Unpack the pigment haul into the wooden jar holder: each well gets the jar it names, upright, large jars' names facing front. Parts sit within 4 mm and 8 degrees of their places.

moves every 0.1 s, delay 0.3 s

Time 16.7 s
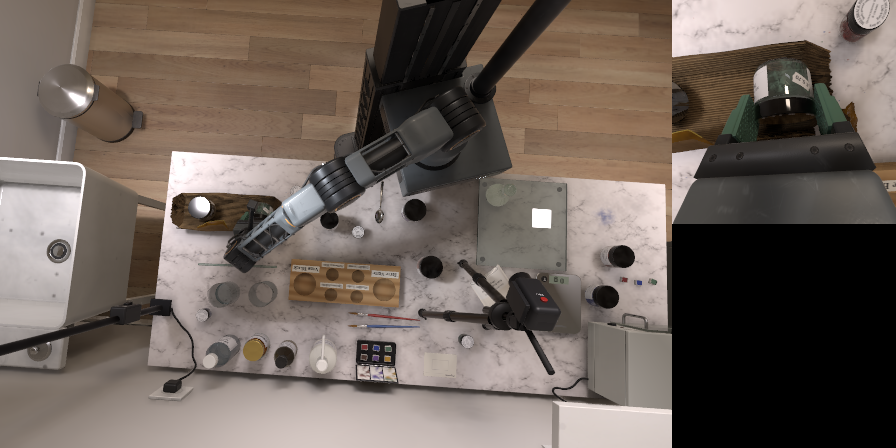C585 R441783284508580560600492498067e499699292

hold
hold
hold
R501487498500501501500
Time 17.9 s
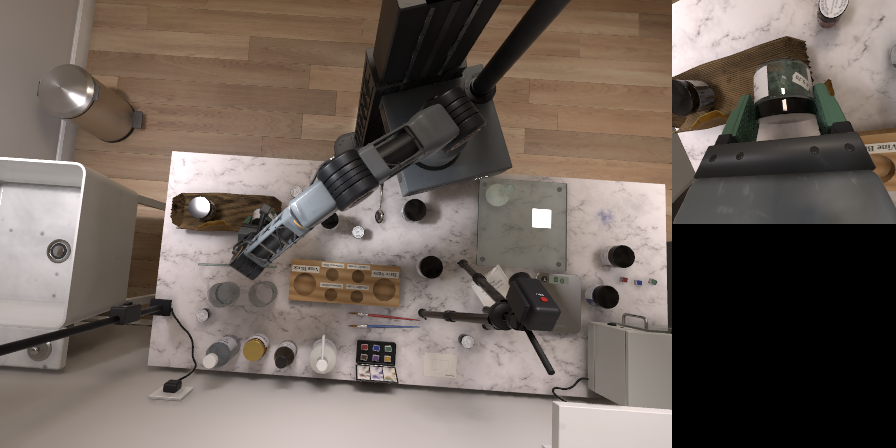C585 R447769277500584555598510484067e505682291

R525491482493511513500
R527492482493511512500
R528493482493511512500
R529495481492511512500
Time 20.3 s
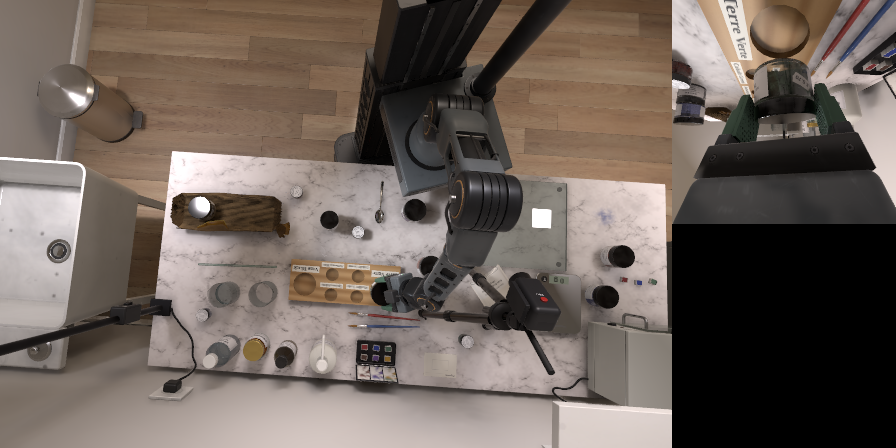C585 R534772228451587493522504402067e561654275

hold
hold
hold
hold
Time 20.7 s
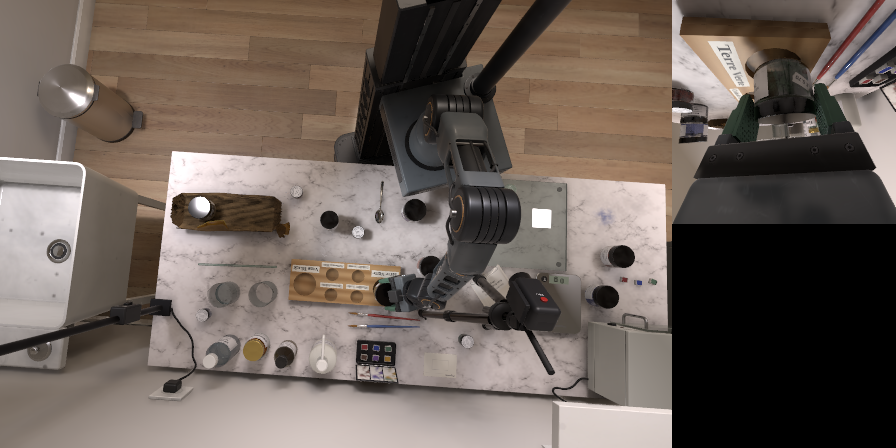C585 R536779227451587491519500402067e562660270

hold
hold
R500501502
R500503504500499499500
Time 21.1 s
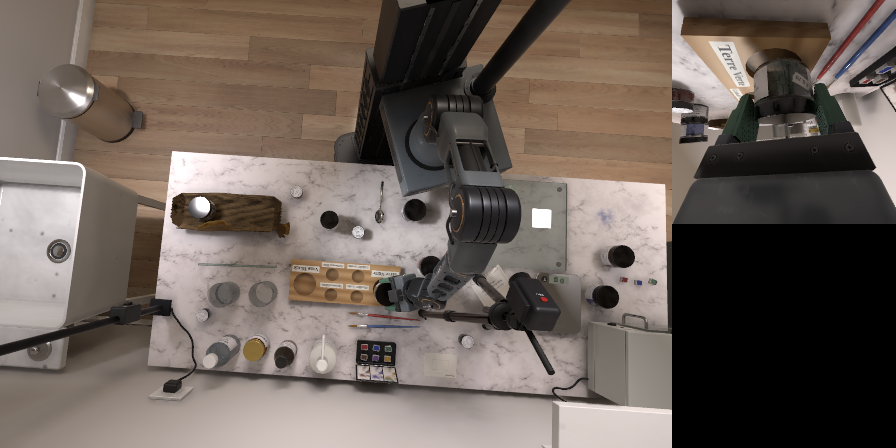C585 R536779227451587491519500402067e562659271

R500503505
R500502504
R500503503
R499505501
R499506500
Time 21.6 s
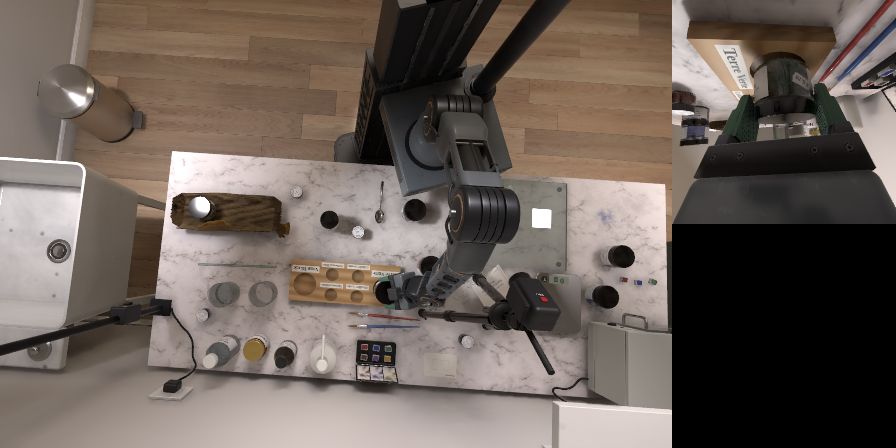C585 R536780229452587490520500402067e562660271

R500505500
R501505500
R500505500
R500504500
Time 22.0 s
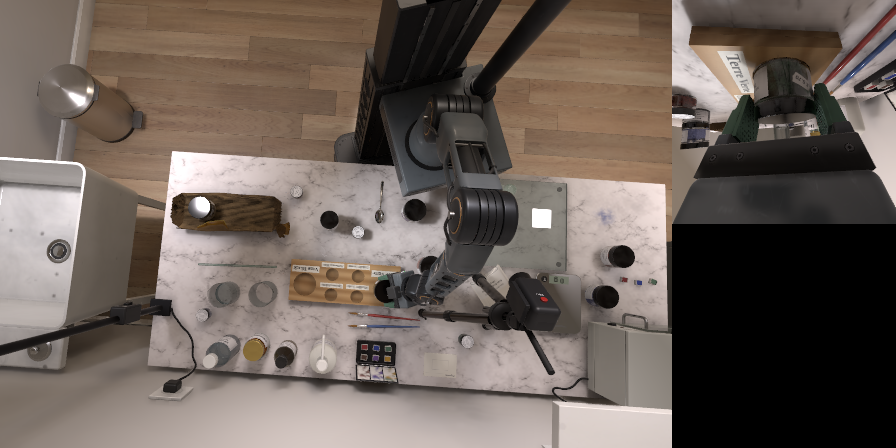C585 R536782229452587490520500402067e562661269

hold
hold
R500499500500500500500
hold
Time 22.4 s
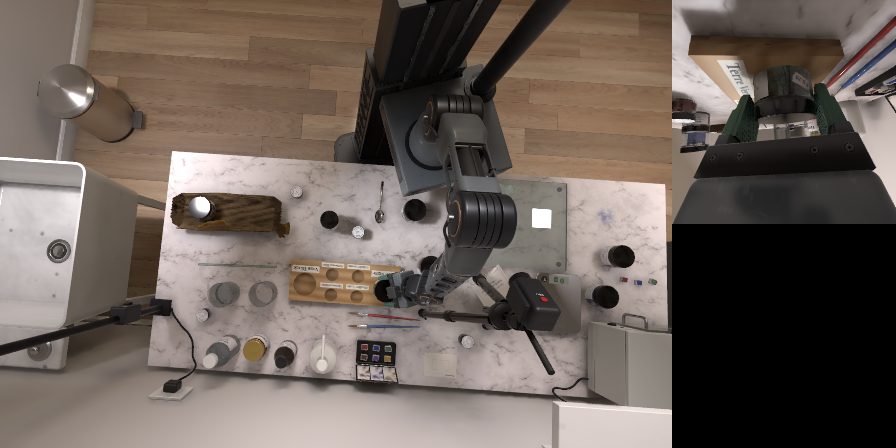C585 R536784229451587490520500402067e562662268

hold
hold
R500500500500500500520
hold
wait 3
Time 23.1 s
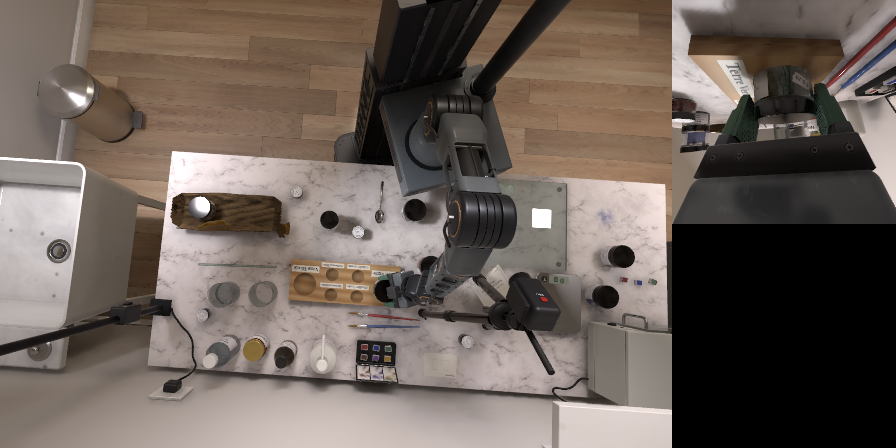C585 R536784229451587490520500402067e562662268

hold
hold
hold
R503489501500500499500
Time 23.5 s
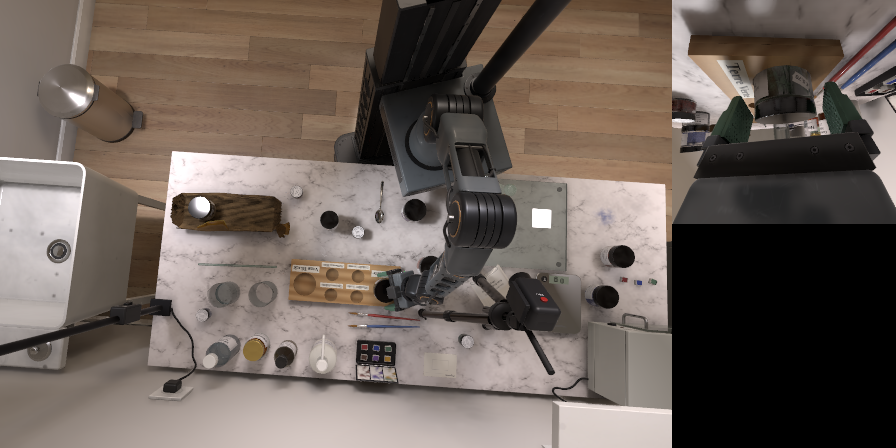C585 R536783229451587490520500402087e562662268

R506477502501498499500
R506471503503493500500
R504472505506487501500
R502478505507484502500
R500484506507484502500
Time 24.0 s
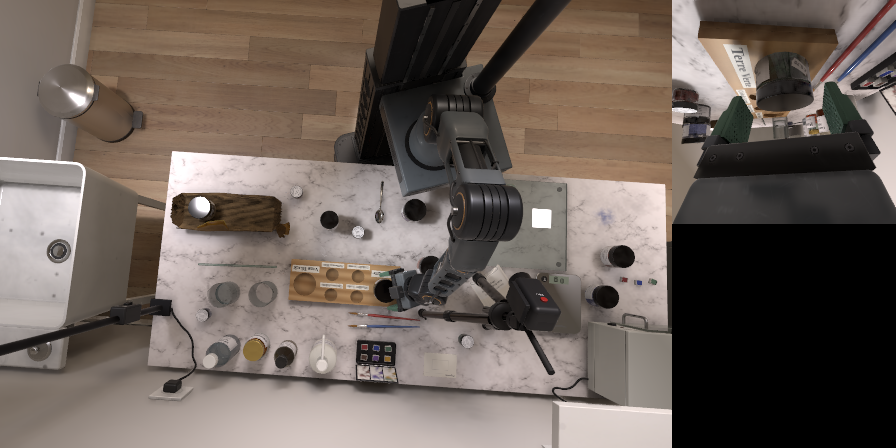C585 R538777230452587490523501403087e563658271

R499488506508484502500
R498490507508484502500
R497491508508483502500
R497491508509483502500
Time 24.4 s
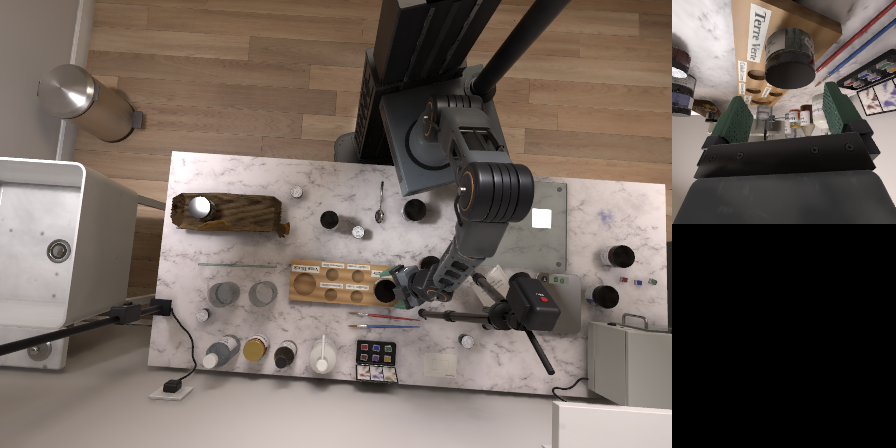C585 R538768232453587488545512411087e563651279

R497492509509484502500
R496492511509485502500
R495492512509485503500
R495493513510485503500
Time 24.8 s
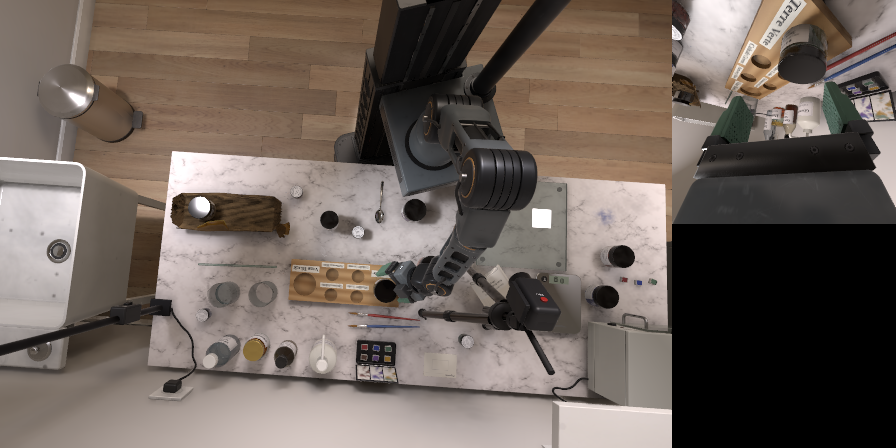C585 R537764235454588487565524428087e563647283

R495493514511485502500
R494494515511486502500
R493495516511486502500
R493496517513486502500
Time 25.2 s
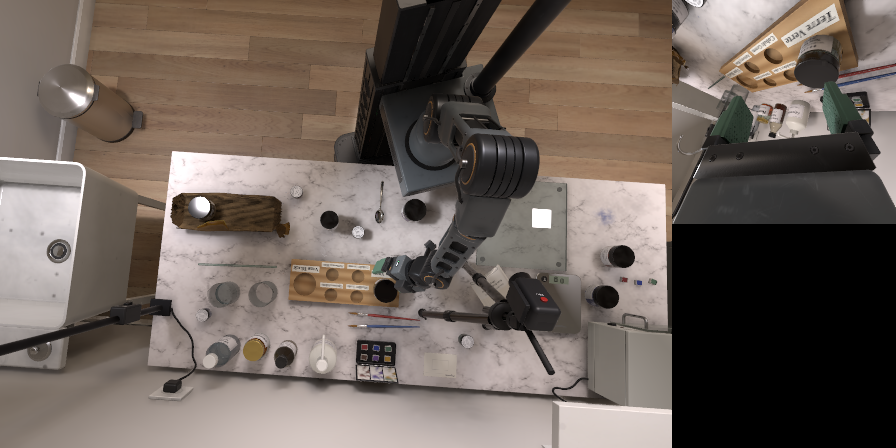C585 R535761241453588489578535449087e562644288

R493497517513487501500
R493499517513488501500
R493499517513488501500
R493499516513487500500
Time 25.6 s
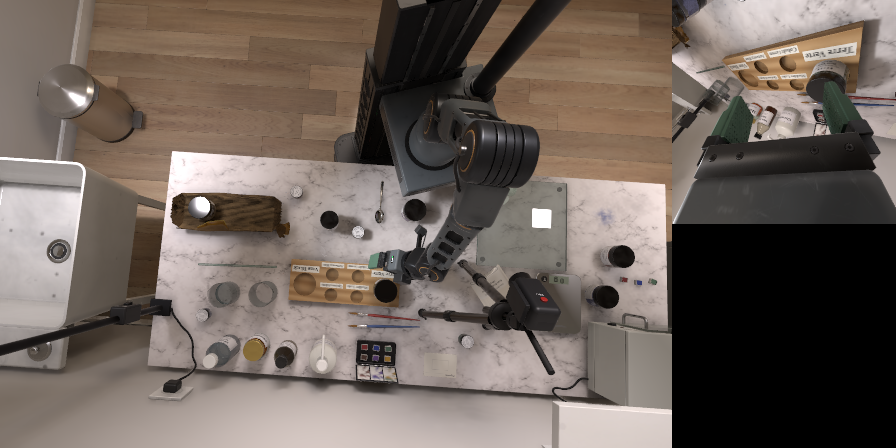C585 R532759248453588495586544474087e561641292

R493500515513487499500
R494501515514487499500
R494502514513487499500
R494502513512486499500
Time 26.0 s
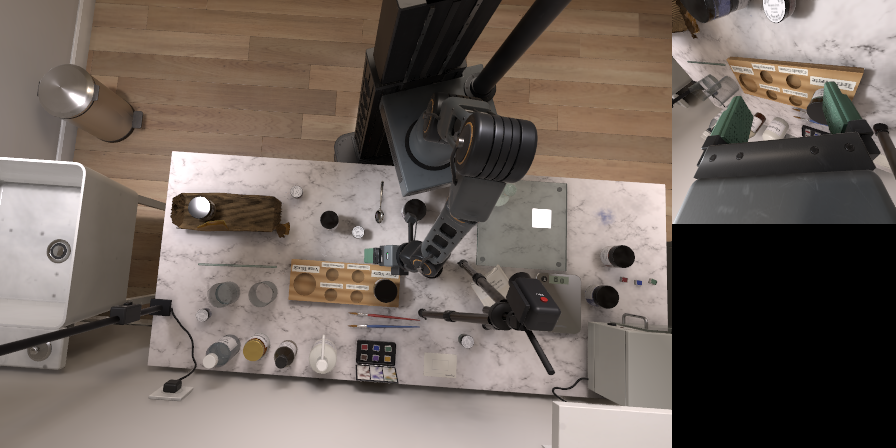C585 R529758255453588503588547500087e560640294

R494502512512486499500
R495502511512486499500
R495503510511486498500
R495503509510485498500
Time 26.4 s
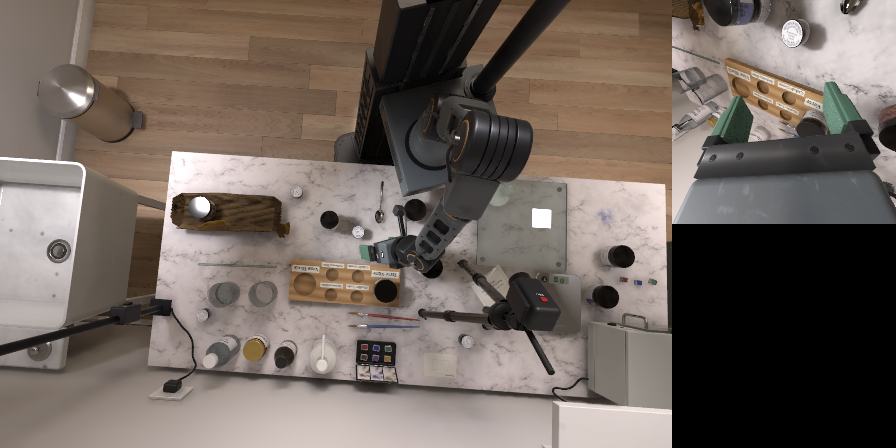C585 R526759261453588510586543527087e558640295

R495503508510485498500
R495503508510485498500
R495504507510485497500
R495504507510485497500
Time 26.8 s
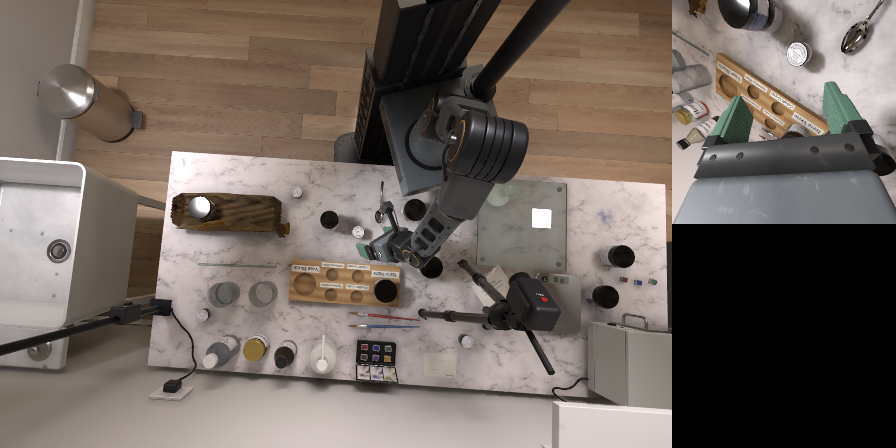C585 R524760265453587514578534552087e557640294

R495504507509485498500
R496505507509484498500
R496506506509484497500
R495507506509485497500
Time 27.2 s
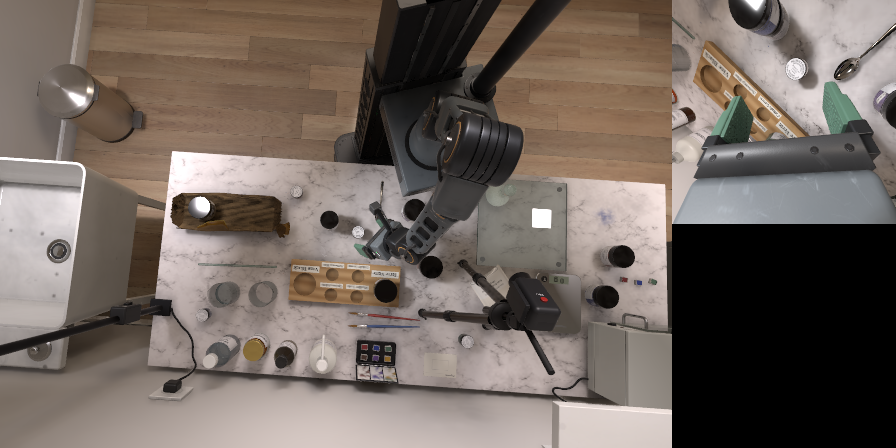C585 R522762269453587517565521573087e555641294

R495509506509486497500
R495512506508487498500
R494517505505490498500
R494520504503494499500
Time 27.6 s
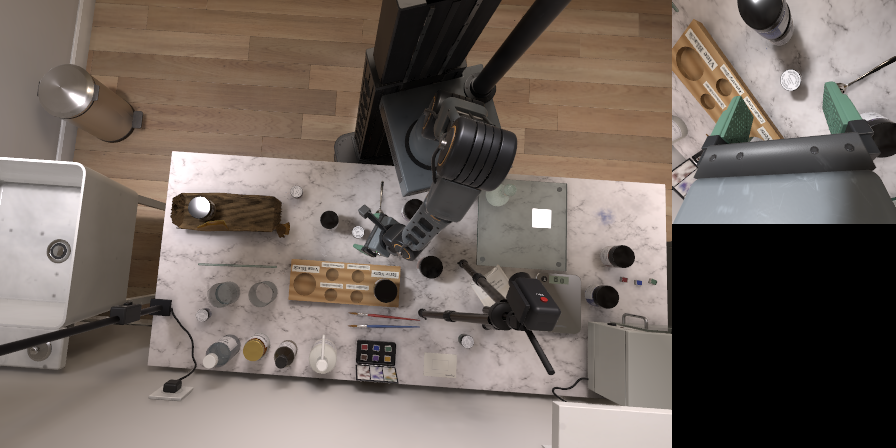C585 R520765271453587517547507588087e553642292

R497514502
R499505500500500500500
R500500500
R500499500
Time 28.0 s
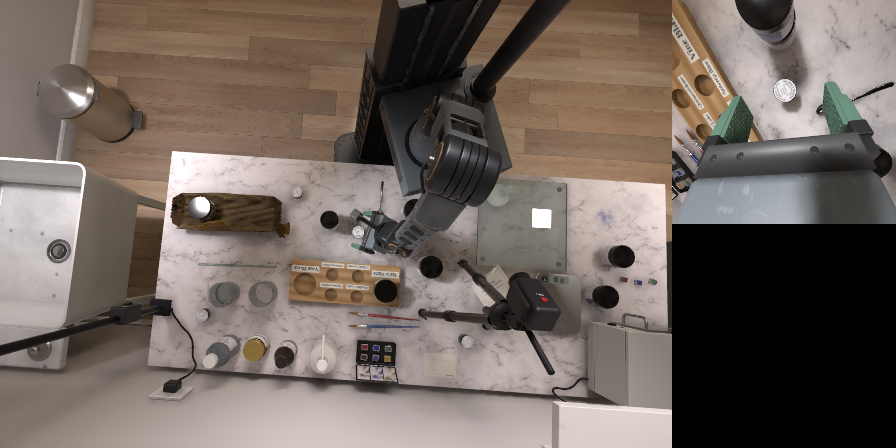C585 R518772273453586518535499594087e549646287

R500501500500500500472
R497510500
R493520501
R491527502
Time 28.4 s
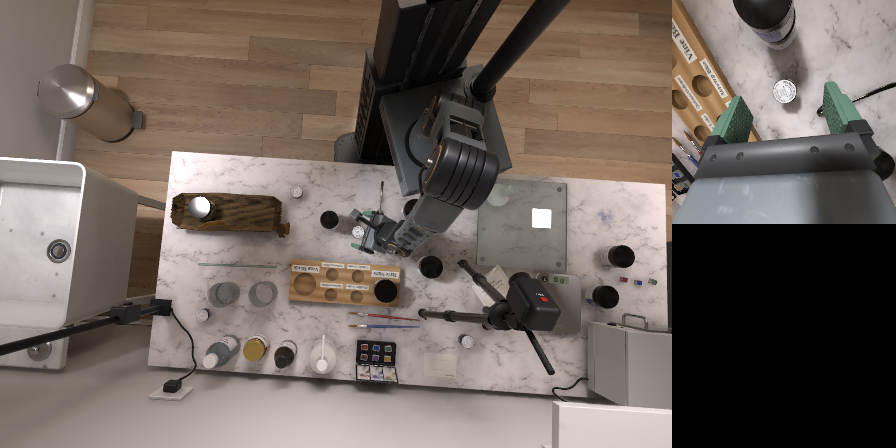C585 R518773273453587518535500594087e549647286

R492528502
R494523502
R496516501
R498508501
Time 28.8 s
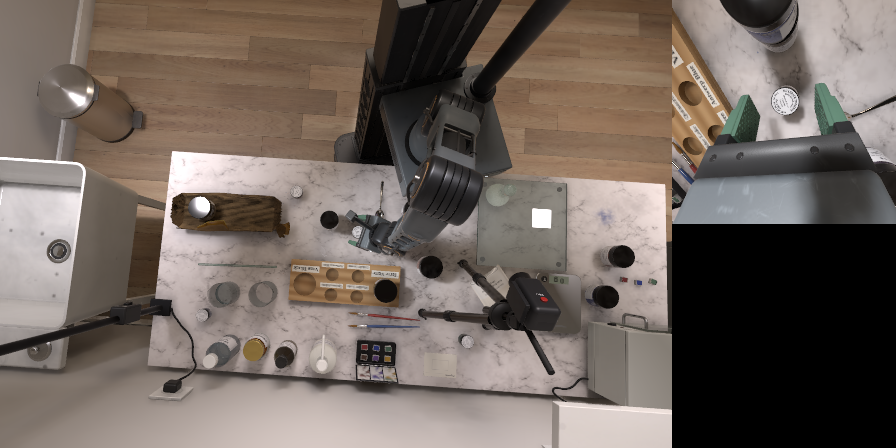C585 R515782274453587518535500594064e544653280

hold
R500500500
hold
R500500500500500500467
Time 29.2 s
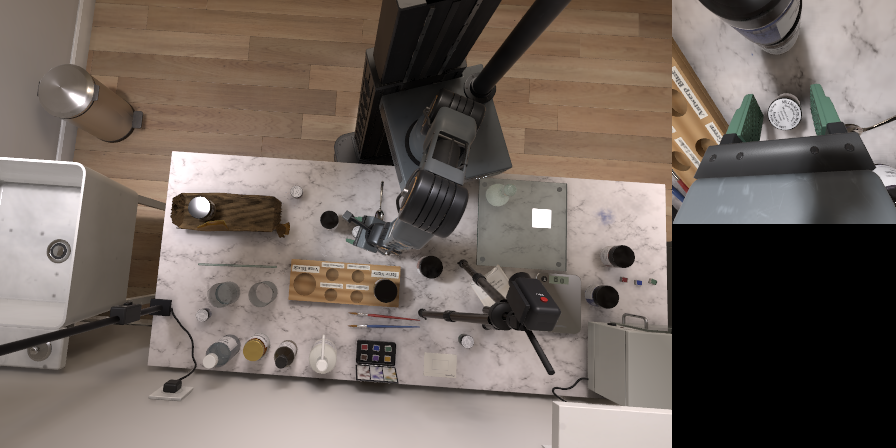C585 R513788274453587518535500594059e541660275

hold
hold
hold
hold
hold
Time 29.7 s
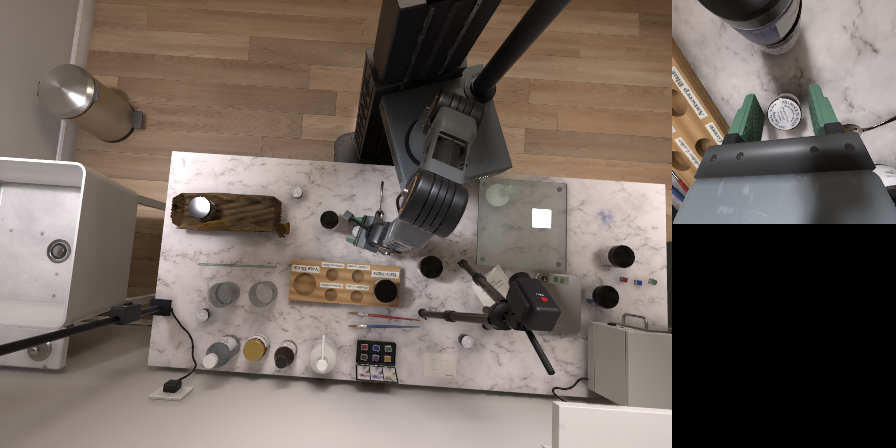C585 R513788275453587518535500594052e541660275

hold
hold
R500488499
R500476497500499500500
R499469488500494500500
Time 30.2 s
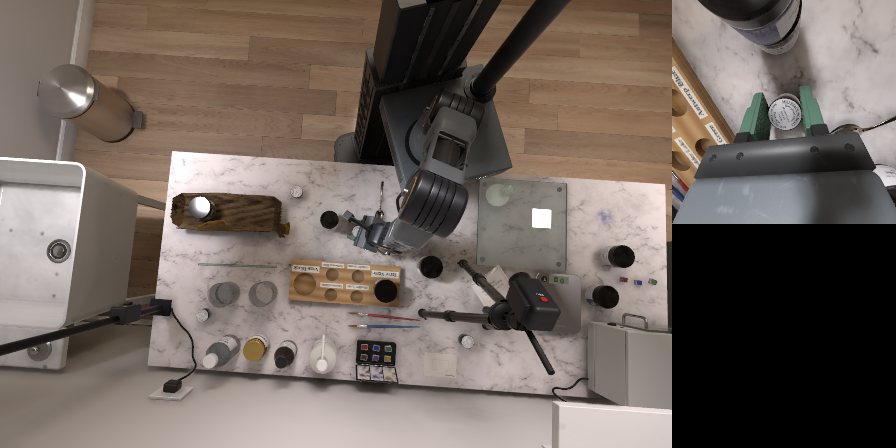C585 R513788275453587518535500594037e541660275

R498468476500489500500
R498472467500486500500
R498479461500484501500
R498485456500483501500
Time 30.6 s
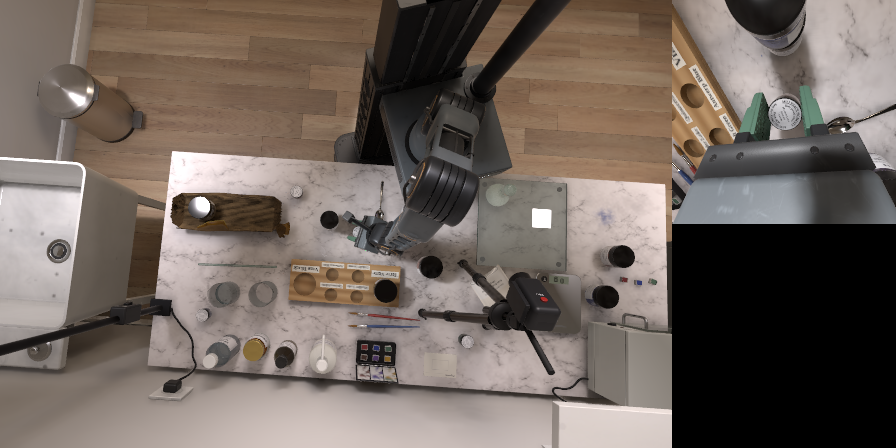C585 R513779272453587516531500595037e544653281

R498489452500483500500
R497494450500483500500
R497499450500483500500
R499505453499483500500
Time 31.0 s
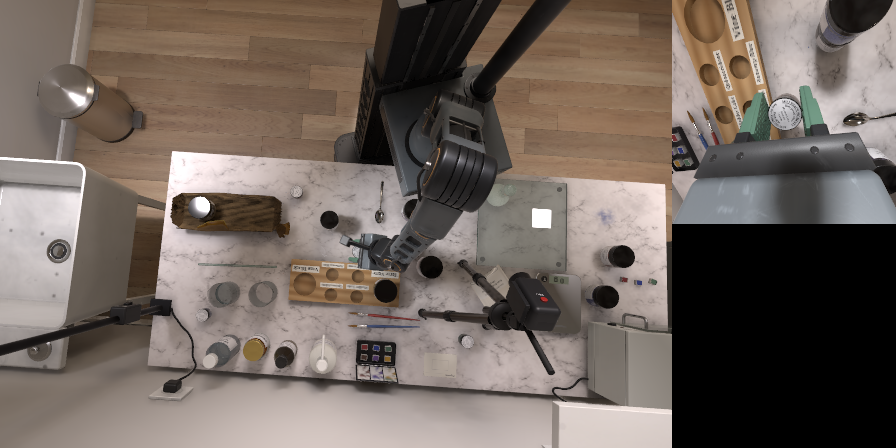C585 R512770256450586505509500600037e549648285

R500511458499483500500
R500518467499485500500
R501523475500489500500
R501523486500494500500
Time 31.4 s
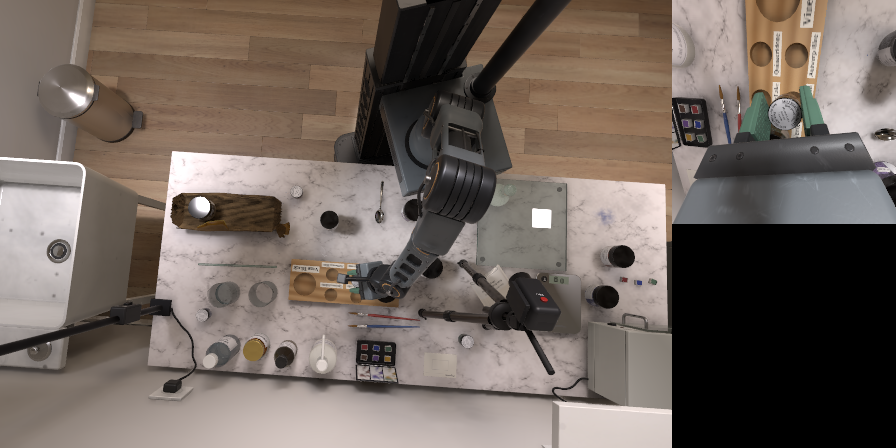C585 R511769234451587492484500599037e549652279

R501519495
R500511500
hold
hold
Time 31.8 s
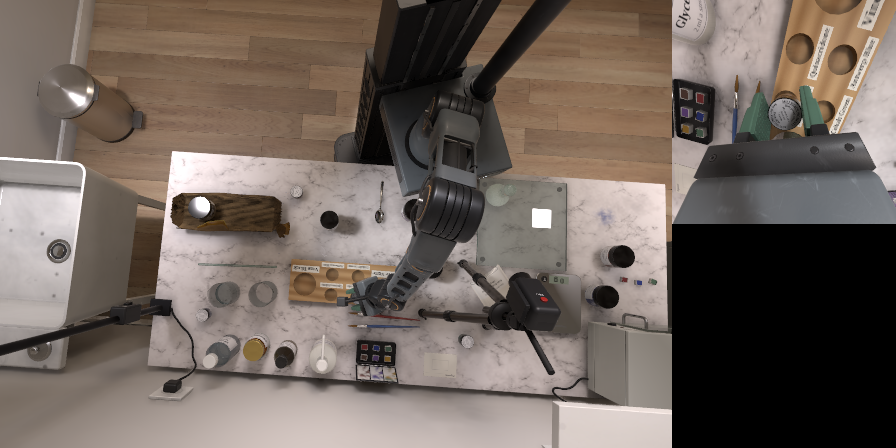C585 R512778223452587484468499595037e548661272

hold
R501501500
R501504499
R501505499
R500505499
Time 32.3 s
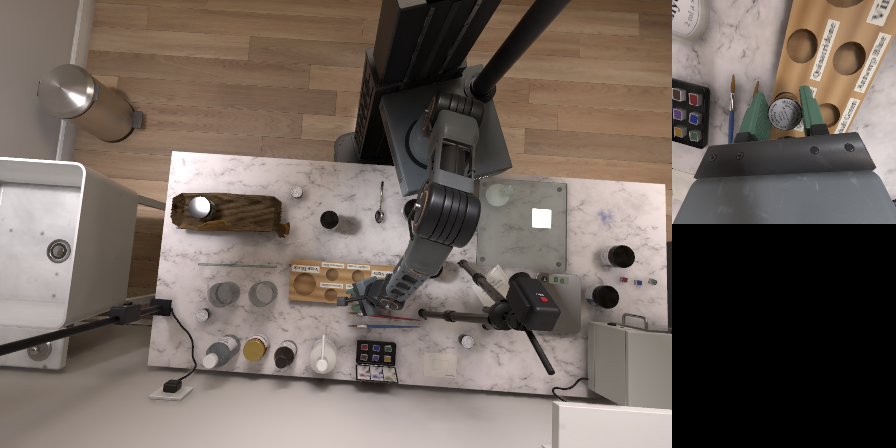C585 R512781223453587484467500594037e547663271

R500506500
R500506500
R500505500
R500505500
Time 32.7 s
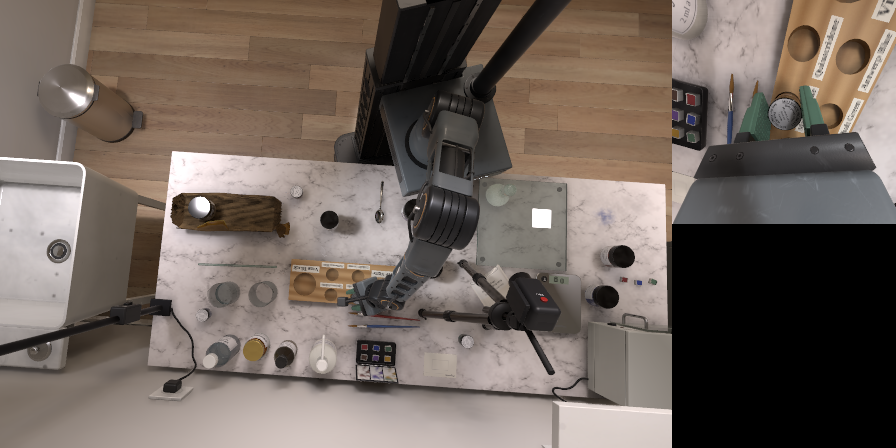C585 R512783223453587484467500594037e547665270

R500506500
R500505500
hold
R500500500
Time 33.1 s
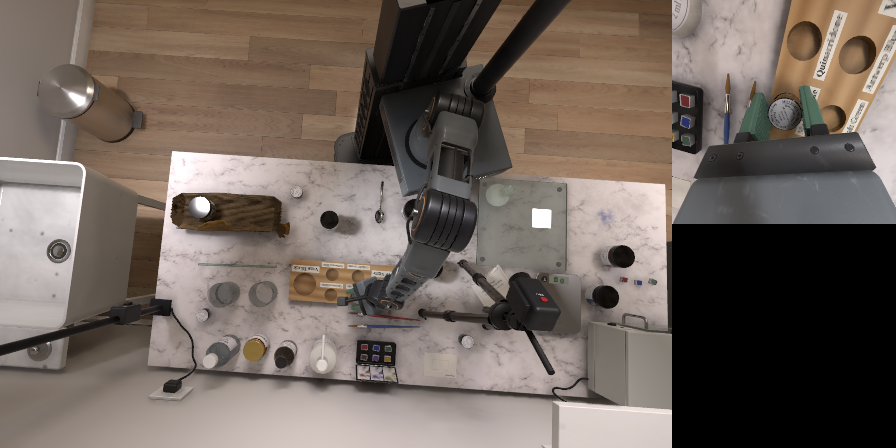C585 R512785223453587484467500595037e547666268

hold
hold
hold
hold
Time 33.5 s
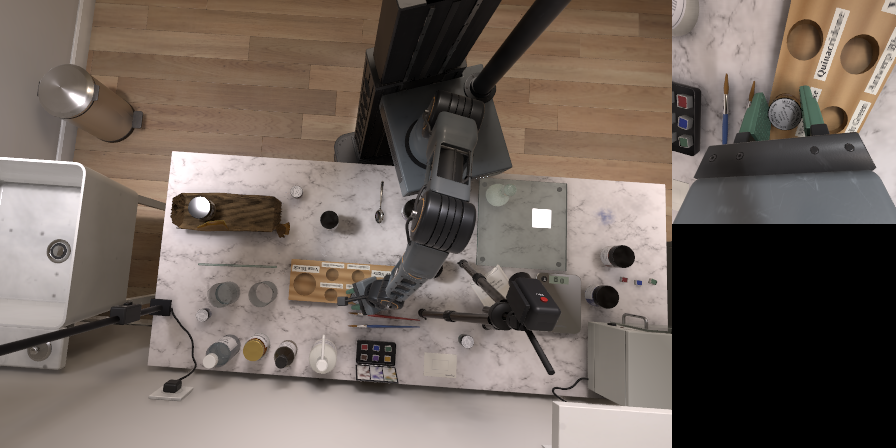C585 R512786223453587484467500595037e547667268

hold
R500500500500500500521
hold
hold
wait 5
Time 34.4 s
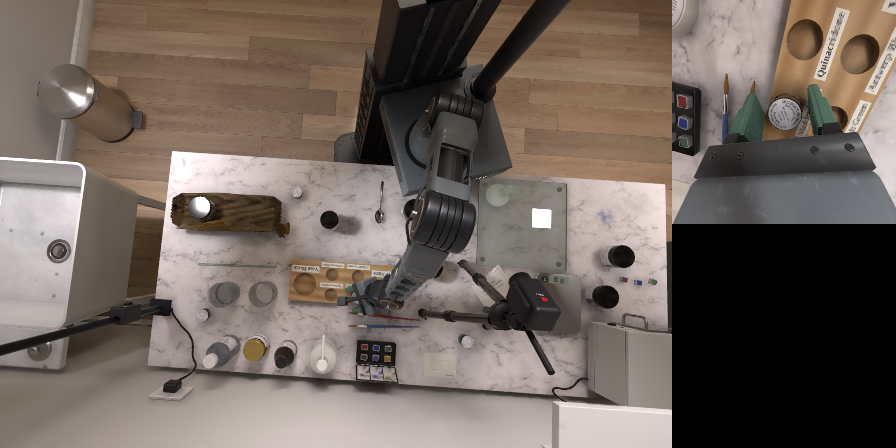C585 R512786223453587484467500595058e547667268

R503487502
R503473506
R496466517500501502500
R486466529501503504500
R479471539501505504500
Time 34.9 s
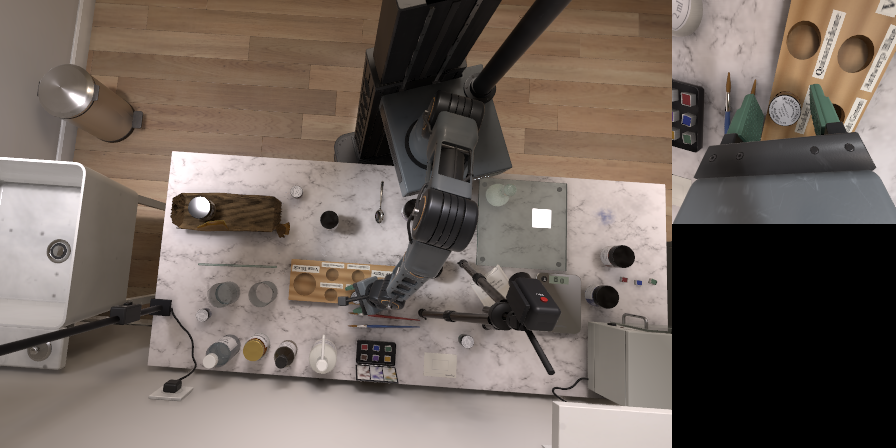C585 R513782223453587484467500594058e547665269

R475477545501506505500
R473482547501506505500
R473485548500506505500
R474490550500507504500
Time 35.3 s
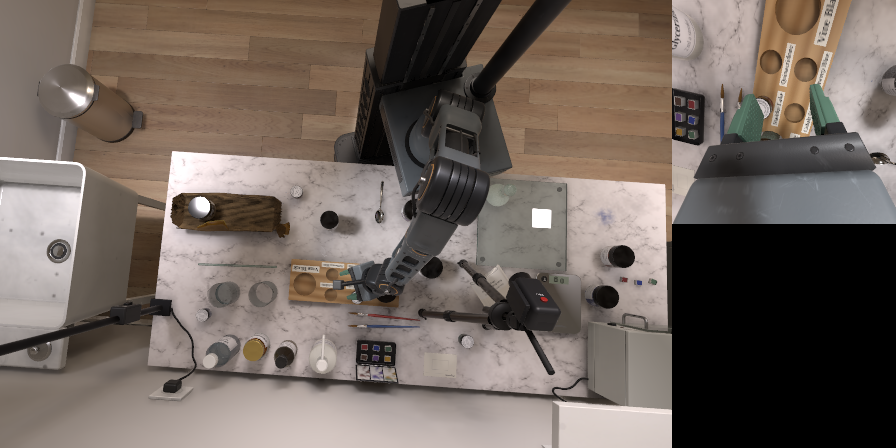C585 R506769237448584487472498596058e547653280

R475493551499508504500
R475494551499508504500
R476494551499508503500
R477495552499508503500
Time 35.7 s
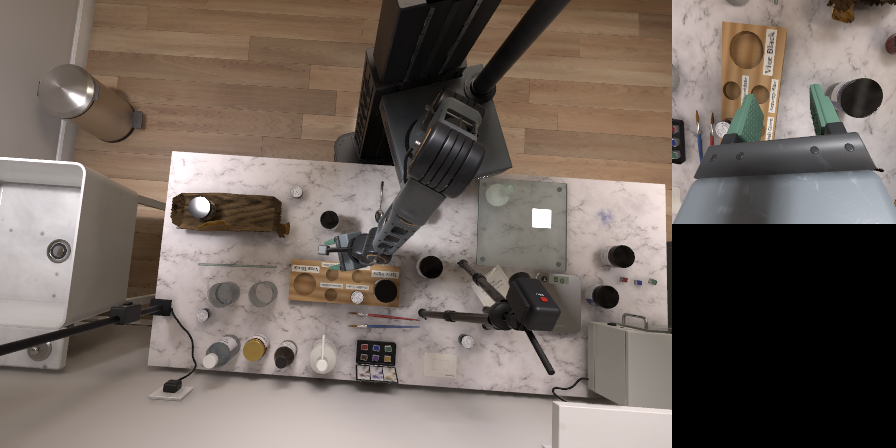C585 R495763258441581492482497598058e542646291

R478498553499508503500
R478502552499508503500
R477507551499509503500
R478514546500508502500
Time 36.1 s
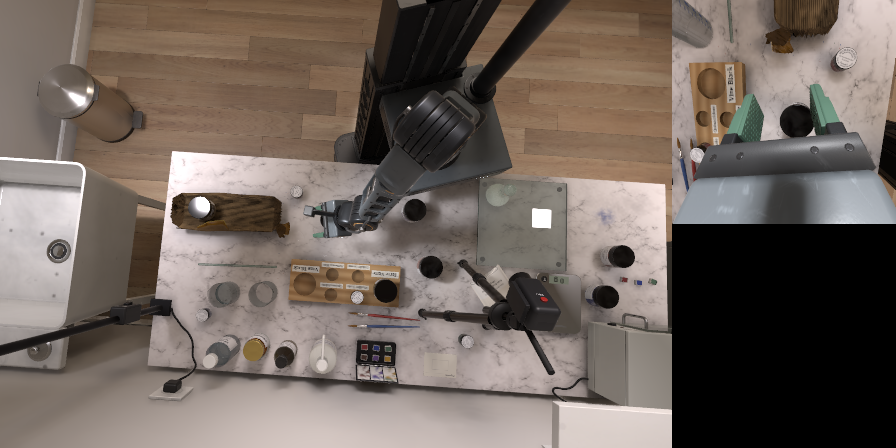C585 R484761280437578497493498600058e537642301

R480520539500507501500
R483524524
R488524511500502500500
R494515503
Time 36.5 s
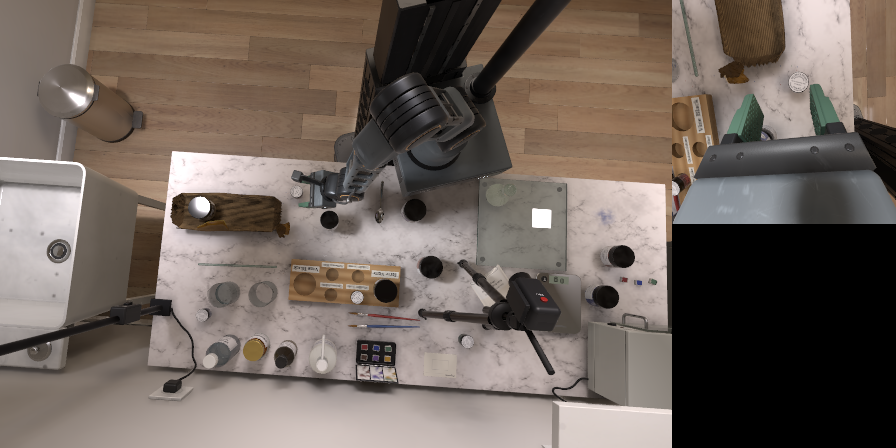C585 R475765301435576503505500600058e528644309

hold
hold
R495510498
R490521497
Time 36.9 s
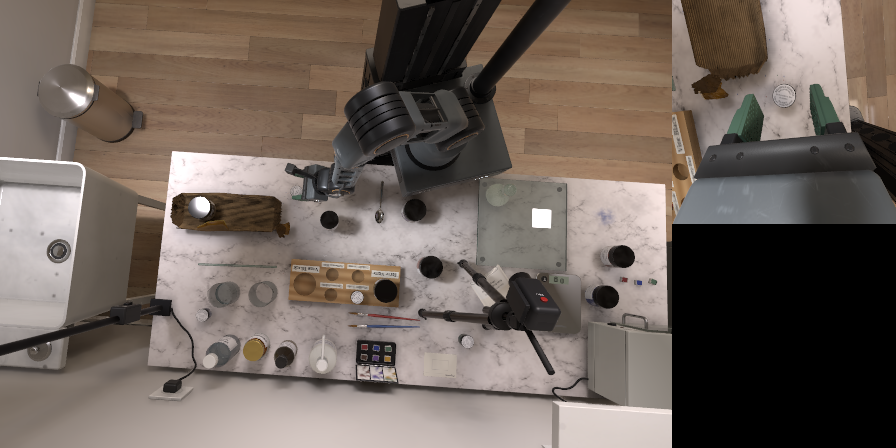C585 R471772306435576505508500600058e517651310

R487527498
R488527499
R491523500
R494517500
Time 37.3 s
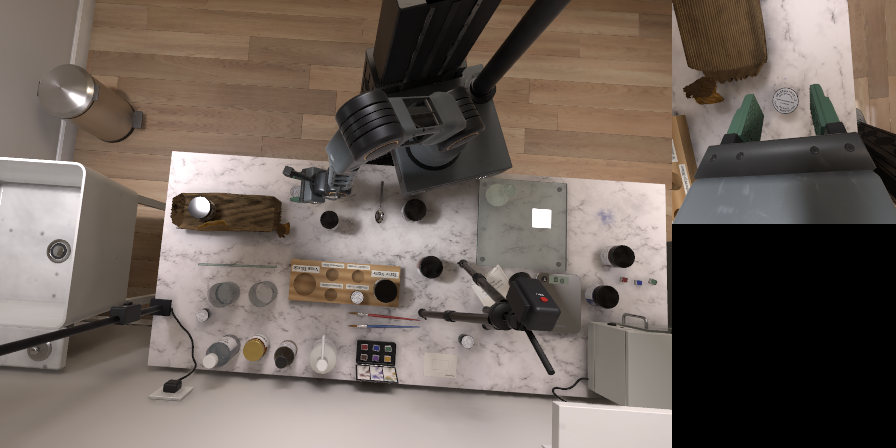C585 R468778305435576505508500600058e513655308

R497509500
hold
hold
hold
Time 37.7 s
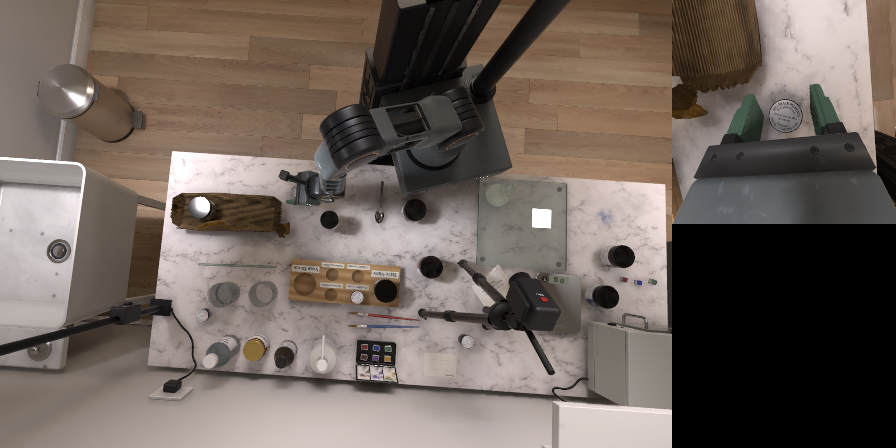C585 R464787305435576505508500600058e506665306

R500500500500500500468
hold
hold
hold
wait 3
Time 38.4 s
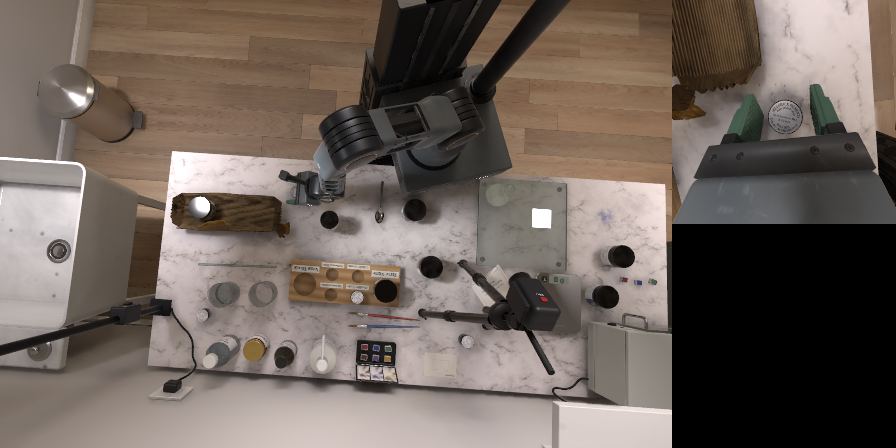C585 R464788305435576505508500600056e505665306

hold
hold
hold
R500487499
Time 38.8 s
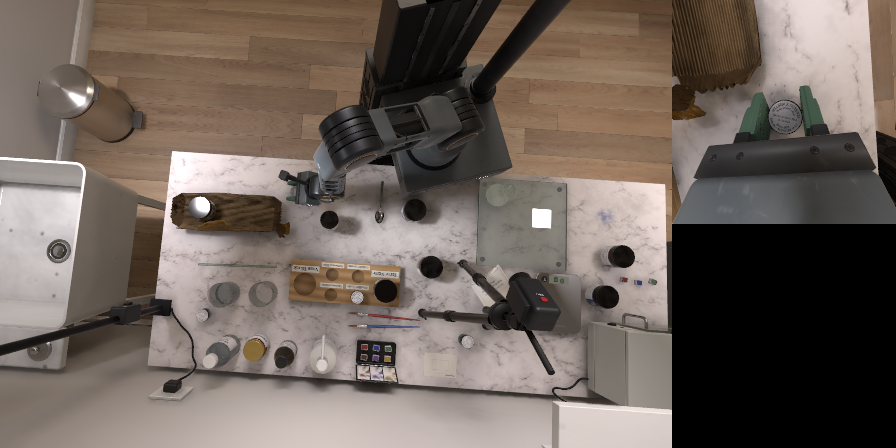C585 R464788305435576505508500600037e505665306

R501473496500499500500
R504466485500495500500
R505466471500491500500
R508472458500488500500
R511479451500486499500
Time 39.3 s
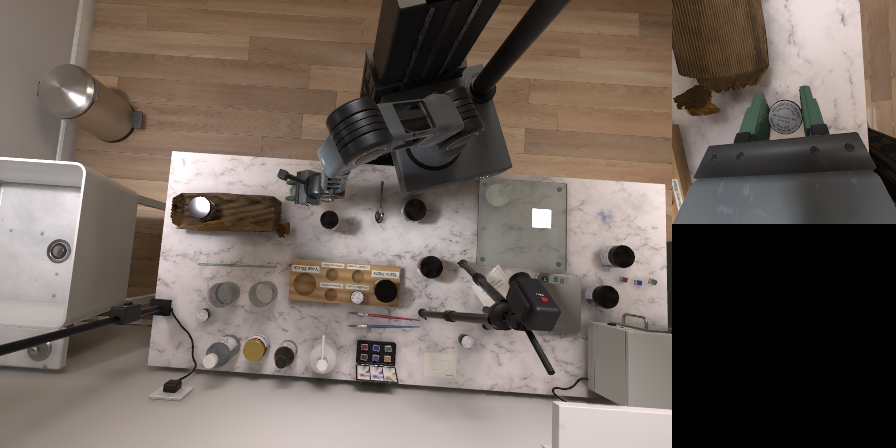C585 R465780303435576504506500600037e509660307

R513487448500485500500
R514492447499486500500
R515496446499487500500
R516497446500486500500
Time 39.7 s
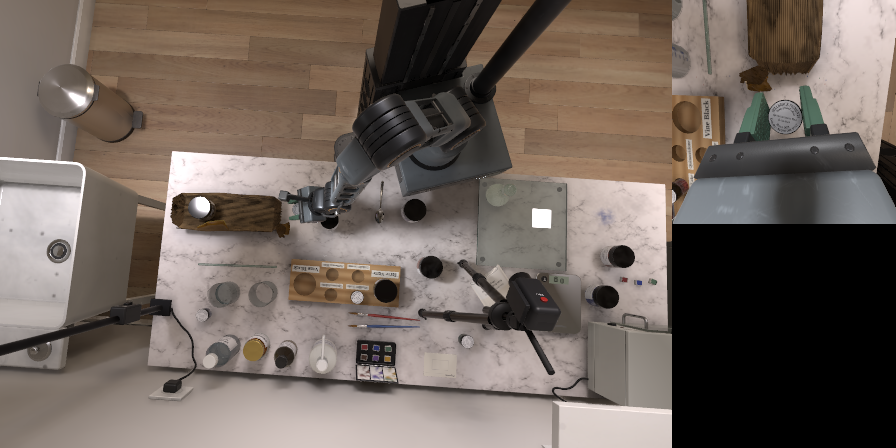C585 R469769285435576492488500599037e521650304

R517497446500486500500
R518498447499487500500
R519500447499486500500
R520503448500486500500
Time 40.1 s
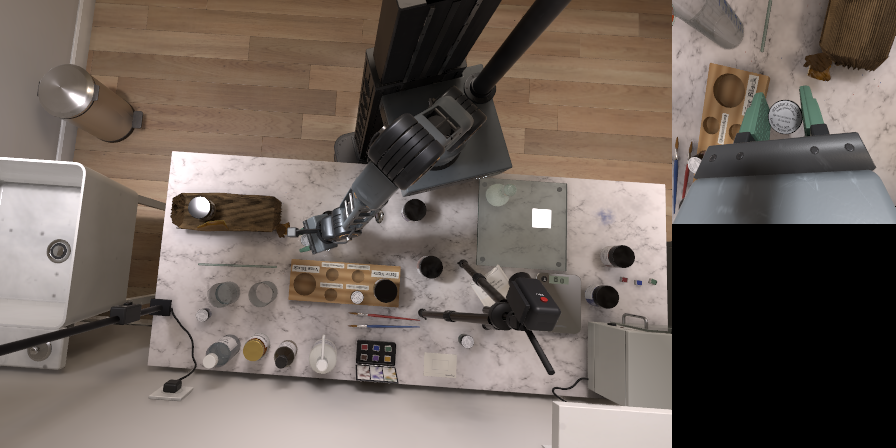C585 R475767262438576479468500595037e528650296

R521509449500486500500
R521514452500487500500
R518519460500489500500
R515522470499491500500
